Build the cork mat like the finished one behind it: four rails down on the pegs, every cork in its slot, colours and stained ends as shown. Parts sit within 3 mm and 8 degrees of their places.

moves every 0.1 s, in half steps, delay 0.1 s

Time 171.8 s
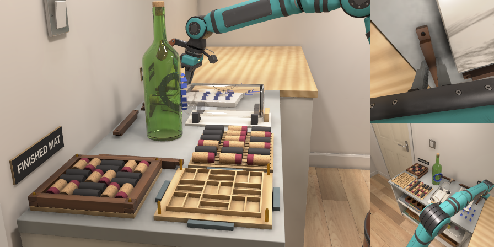C519 R499599648476597509464499407017

R515428483500496500500
R526422461500490500500
R540426428500480500500
R557432394502470501500
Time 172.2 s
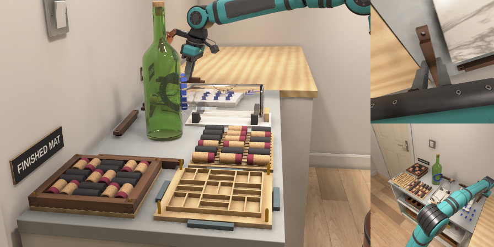C519 R501589646475597508466499406017

R567438368501462503500
R574442354499458502500
R576446350499456502500
R575448348498456499500
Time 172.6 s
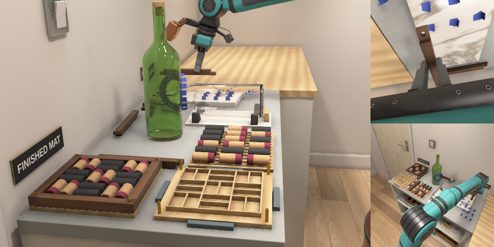C519 R511578626473596504485500401017

R576450346498456499500
R574452345497456501500
R573456344497454501500
R572460341497454501500
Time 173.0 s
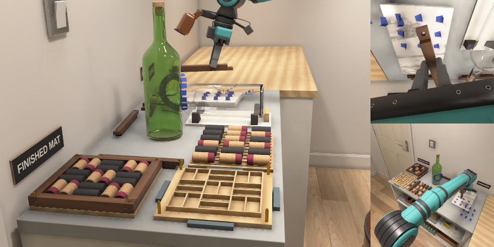C519 R522571603473596498508500400017

R568466340498454499500
R565474336498456499500
R559482335498456499500
R551492333498456499500
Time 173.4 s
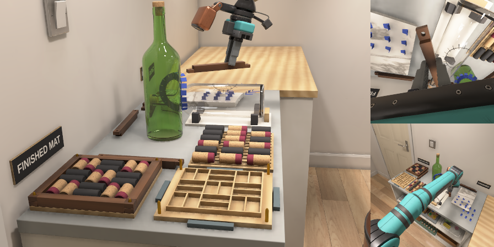C519 R535564573475596490538500407017

R544502330498456499500
R534512327498458499500
R526520325498460499500
R516526327498462499500
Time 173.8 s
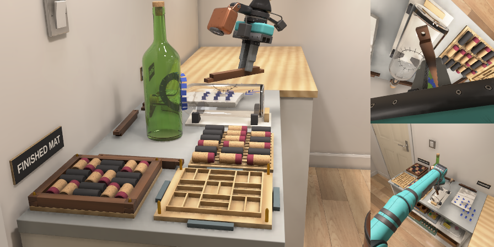C519 R542564544478596484560500420017

R510532326499464497500
R503536327499464497500
R499538326498464499500
R495540326498464499500
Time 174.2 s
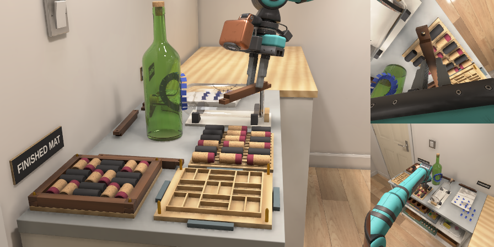C519 R544569515483597480576500435017

R494542327497466501500
R494542327498466499500
R493542329498466499500
R491542328498466499500
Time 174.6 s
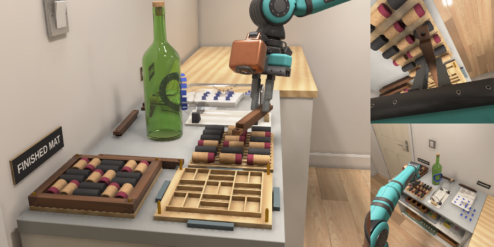C519 R543577485488597477588500452017

R490542330498466499500
R490540335497468501500
R492536358499472502500
R496526391499478502500
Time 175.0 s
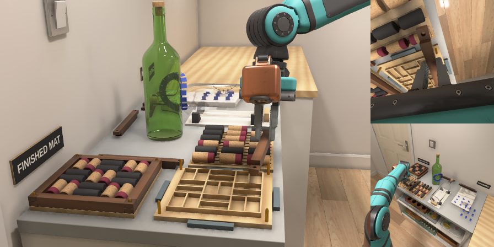C519 R541584457493597476596500471017

R498516432
R499506466498494499500
hold
hold
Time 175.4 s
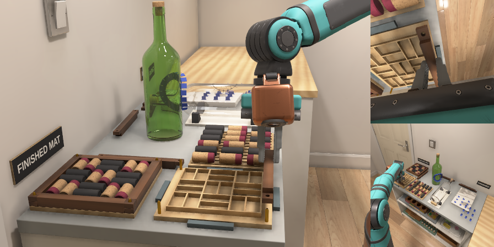C519 R540588442495597475598500481017

hold
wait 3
R503496504
hold
hold
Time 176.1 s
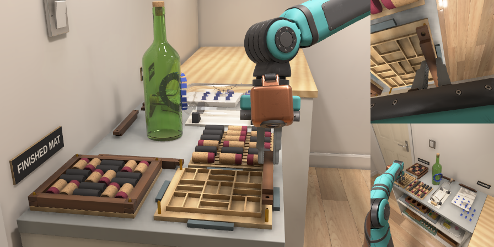C519 R540588441495597475598500481017

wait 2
R503504499
R504512497
R504518497
R504518497
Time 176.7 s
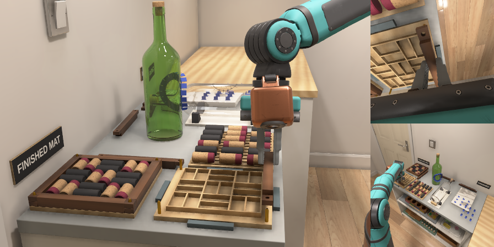C519 R540589441495597475598500481017

R504518500
R506518501
R506518501
R507516499
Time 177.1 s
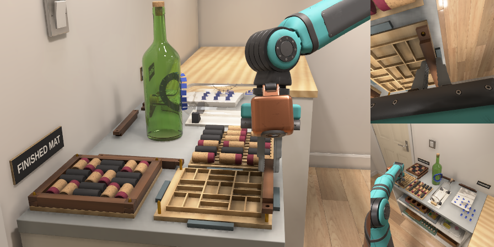C519 R540593441495597475598500481017

R506516501
R506516501
R504514502
R504510500
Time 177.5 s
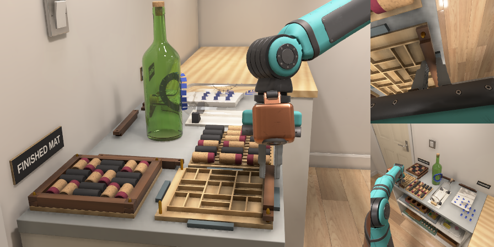C519 R541596441495597475598500481017

R502502501
R502496501
hold
hold
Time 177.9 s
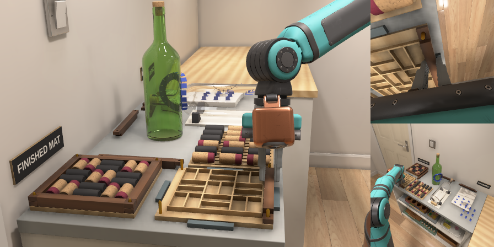C519 R541597441495597475598500481017

R502496501500500500517
hold
hold
R502496501
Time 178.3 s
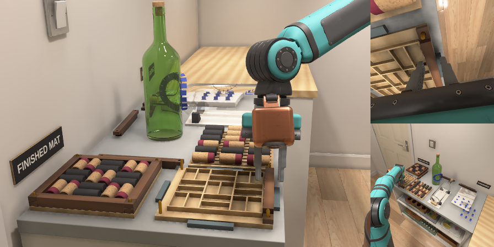C519 R541597441495597475598500481033

R502490501
R502480501
R502464510500504500500
R503446526500512500500
R505436558501530498500
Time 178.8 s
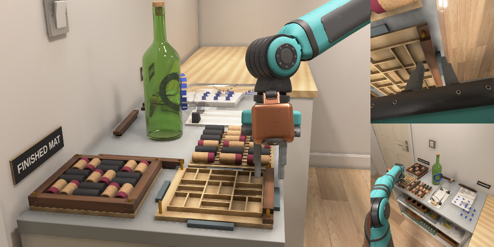C519 R541595441496597475598499480034

R508436597499550497500
R508442633500566496500
R508446656498576495500
R508450665499582493500
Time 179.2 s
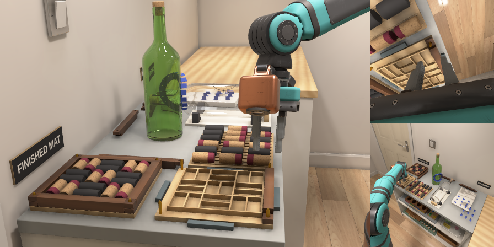C519 R542585455491597476590498457034

R508452669499586493500
R505454670499586493500
R503454671498588495500
R496456670497588496500
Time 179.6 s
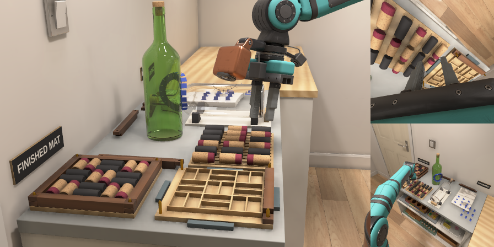C519 R543577483485597481559493419034

R492456670497588496500
R484462668496588496500
R475464668496588496500
R460472667496586496500
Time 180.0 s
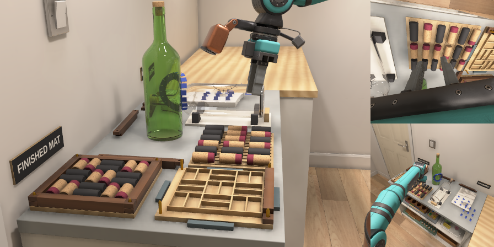C519 R542570512479597487511489401034

R444478662496584496500
R427486658496582496500
R413494649494578495500
R399502642494576495500
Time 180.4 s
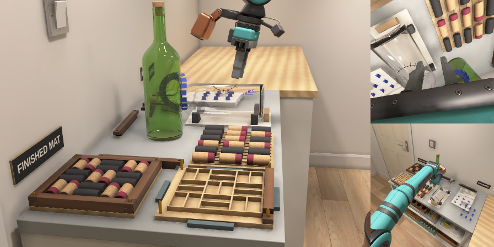C519 R533566540478597494461486409034

R389508635492572494500
R383516629492570494500
R376524624491568496500
R375532619493566496500
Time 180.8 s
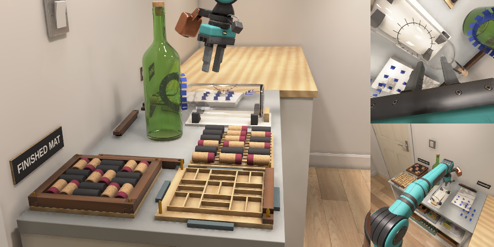C519 R516567563480598498425484435034

R373540613492566498500
R373546609491566500500
R374552607490566502500
R375554604492564503500
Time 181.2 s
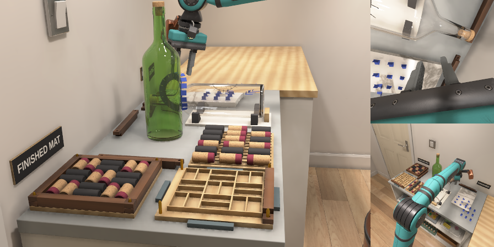C519 R494573583482598501406483470034

R381556597494562504500
R397548583496554504500
R423538562496540504500
R454522540498524504500
